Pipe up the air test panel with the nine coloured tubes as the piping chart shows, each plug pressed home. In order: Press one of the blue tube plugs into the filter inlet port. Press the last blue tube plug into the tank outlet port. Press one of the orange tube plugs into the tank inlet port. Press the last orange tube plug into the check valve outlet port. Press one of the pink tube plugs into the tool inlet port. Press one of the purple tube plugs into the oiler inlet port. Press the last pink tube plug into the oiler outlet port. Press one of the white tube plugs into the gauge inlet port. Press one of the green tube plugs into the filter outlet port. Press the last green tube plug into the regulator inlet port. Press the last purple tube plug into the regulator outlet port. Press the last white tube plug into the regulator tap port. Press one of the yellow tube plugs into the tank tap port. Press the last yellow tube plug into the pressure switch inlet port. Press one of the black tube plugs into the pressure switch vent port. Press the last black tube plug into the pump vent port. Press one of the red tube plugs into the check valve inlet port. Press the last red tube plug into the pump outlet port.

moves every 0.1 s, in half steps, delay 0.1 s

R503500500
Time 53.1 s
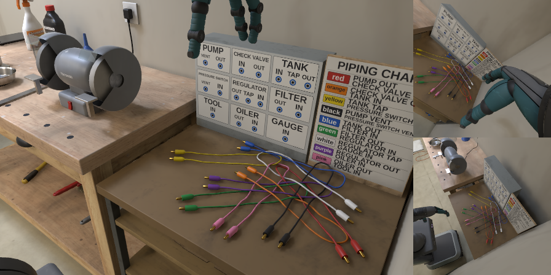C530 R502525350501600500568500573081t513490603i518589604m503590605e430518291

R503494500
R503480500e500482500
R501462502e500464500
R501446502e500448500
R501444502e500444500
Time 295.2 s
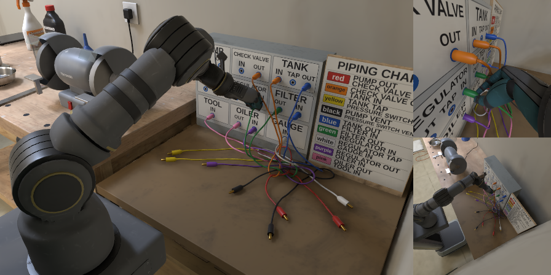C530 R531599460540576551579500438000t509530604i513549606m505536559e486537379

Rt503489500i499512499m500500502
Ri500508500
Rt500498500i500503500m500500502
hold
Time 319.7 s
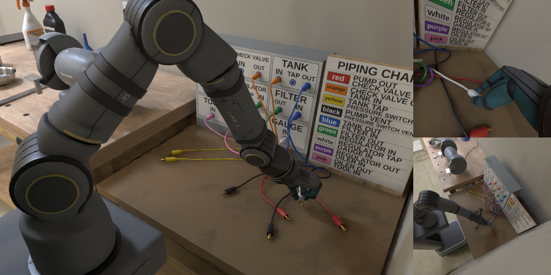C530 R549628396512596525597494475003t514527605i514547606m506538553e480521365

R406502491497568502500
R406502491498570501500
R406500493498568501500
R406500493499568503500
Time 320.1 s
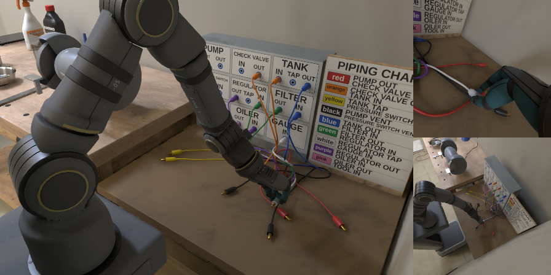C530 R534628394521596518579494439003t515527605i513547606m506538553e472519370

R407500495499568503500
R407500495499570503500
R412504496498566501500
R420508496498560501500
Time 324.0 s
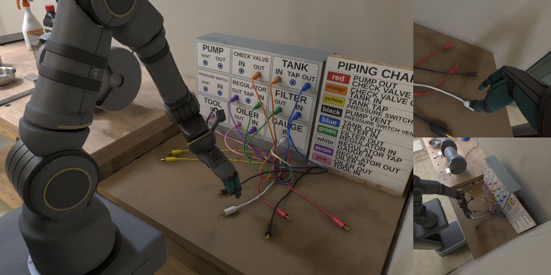C530 R514616395524594523555506417016t513519605i512559606m506536562e459510362

R574474527526420500500
R562484523523420499500
R542494514519430500500
R523498507514444500500
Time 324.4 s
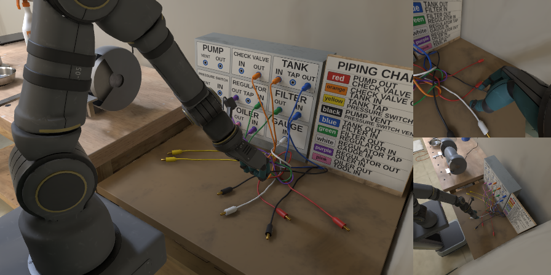C530 R526612400509589544586516452016t513519605i512559606m506536562e458508356

R511500502510454501500
R506502501508460502500
R503502498507460500500
R502500496507460500500
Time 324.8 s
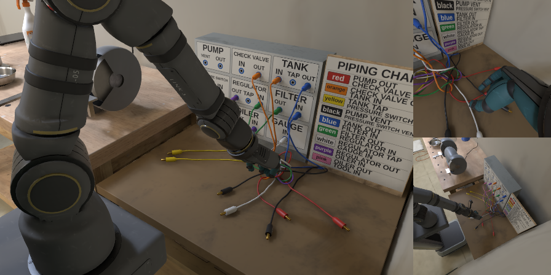C530 R527612401495587550596518479016t513519605i512559606m506536562e463509351

R502496496509460499500
R502494499509460499500
R502496499511454498500
R501498497512440497500
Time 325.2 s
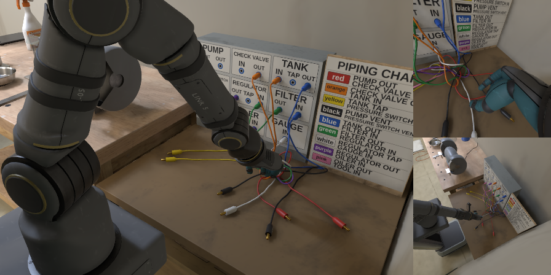C530 R527612400483585551598518502016t513519605i512559606m506536562e470512336

R503498493514428496500
R506498491516420495500e561592379
R509498492517416497500e559600399
R512500493517416497500e561608424
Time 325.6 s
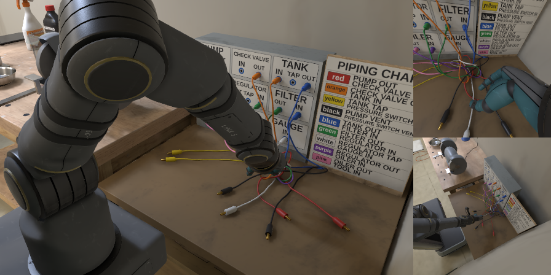C530 R526611399464581546589515543016t513519605i512559606m506536562e480525317

R513502494518416498500e564606455
R514502496519418500500
R515504498518418503500
R518504498518418503500
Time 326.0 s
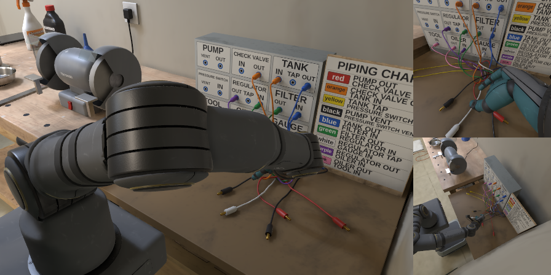C530 R528611398446578532558507581016t513519605i512559606m506536562e490543312

R519506500517416504500
R520508502518416505500
R521512503515420509500
R519516504514426510500
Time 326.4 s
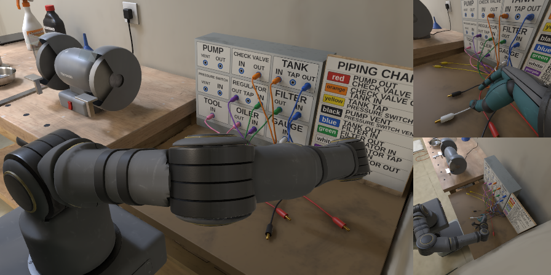C530 R531612397434574510512498599016t513519605i512559606m506536562e502558324

R515516505511436510500
R510514505509450506500
R507510503505466504500
hold
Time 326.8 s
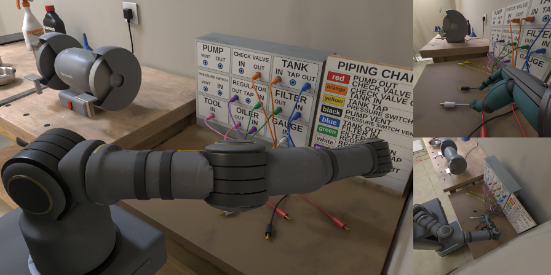C530 R533615397430571490477491597016t513519605i512559606m506536562e507569343

hold
hold
hold
R489506502500496500500
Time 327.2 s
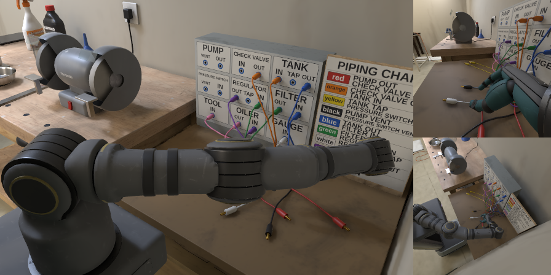C530 R534615397430571487472490596016t513519605i512559606m506536562e507570346

R477516501500490500500
R455532500500482500500
R441546500500476500500
R428554498500472500500
